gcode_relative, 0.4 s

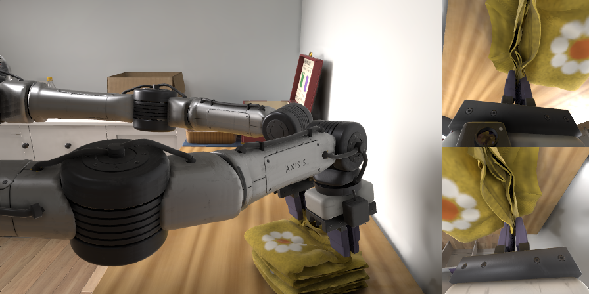R 735 -108 100, 17 -4 -98, 96 25 16, 7. L 698 13 100, 17 -4 -98, -96 -24 -15, 5. Base. Camera 486 -575 427, 9 95 -31, 99 -10 -1

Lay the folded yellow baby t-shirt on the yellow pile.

T1 G91 G1 X3.2 Y0.5 Z-0.7 A0.3 B-0.6 C0.0 S5.6
T2 G91 G1 X2.4 Y0.7 Z-1.2 A0.4 B-0.9 C-0.1 S0.0
